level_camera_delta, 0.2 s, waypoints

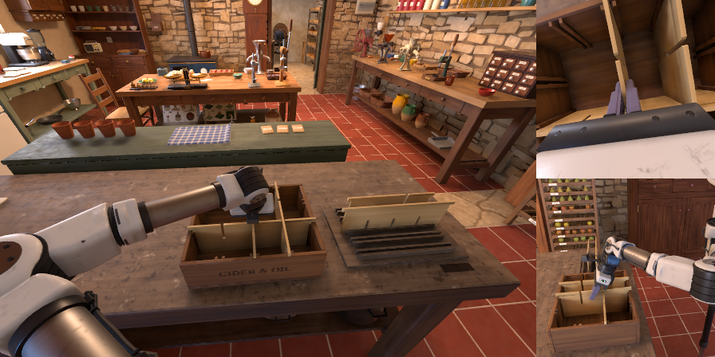R -47 488 478, -4 89 46, 100 0 10, 5. Base. Camera 1410, 0 59 81, 100 0 0

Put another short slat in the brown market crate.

R500505500500500500517 B499500500
